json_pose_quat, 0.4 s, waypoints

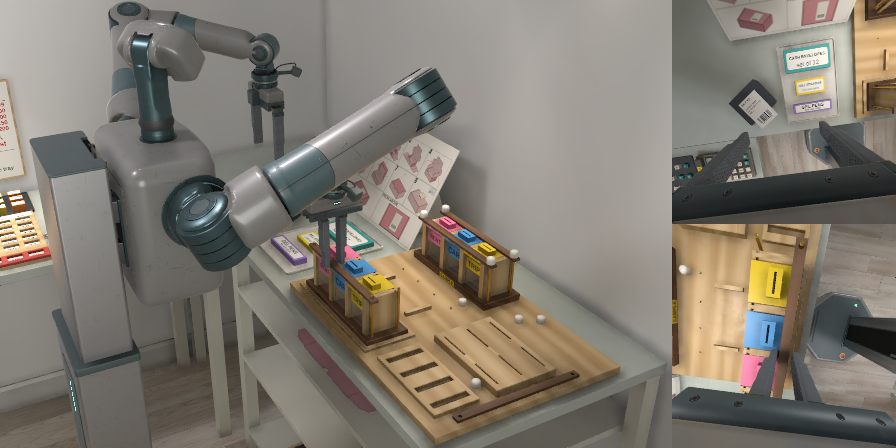R 425 19 143, 0 0 -100, -100 0 0, 26. L 455 445 269, 0 0 -100, 0 -100 0, 128. Base. Camera -306 -1423 1040, 41 80 -45, 89 -46 -1
{"right": {"position": [0.425, 0.019, 0.143], "rotation": [0.001, 0.709, -0.705, 0.001], "gripper": 0.026}, "left": {"position": [0.455, 0.445, 0.269], "rotation": [0.001, 1.000, 0.000, -0.001], "gripper": 0.128}, "base": [0.000, 0.000, 0.000]}

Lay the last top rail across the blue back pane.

{"right": {"position": [0.430, -0.001, 0.185], "rotation": [0.000, 0.683, -0.730, 0.000]}, "left": {"rotation": [0.000, 1.000, 0.000, 0.000]}}
